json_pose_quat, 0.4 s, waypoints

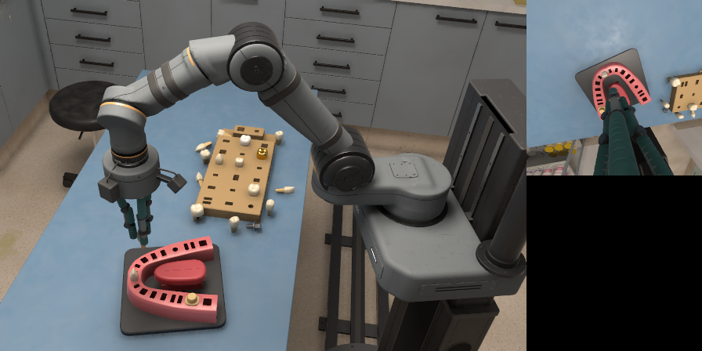R 609 -6 1029, -1 -1 -100, 35 -94 0, 17. Base. Camera 505 818 1869, -13 -76 -64, -99 12 5
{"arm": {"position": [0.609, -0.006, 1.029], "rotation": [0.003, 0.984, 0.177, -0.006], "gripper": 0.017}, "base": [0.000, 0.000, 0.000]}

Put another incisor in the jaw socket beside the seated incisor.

{"arm": {"position": [0.628, 0.022, 0.960], "rotation": [0.002, 0.985, 0.175, 0.001], "gripper": 0.000}}
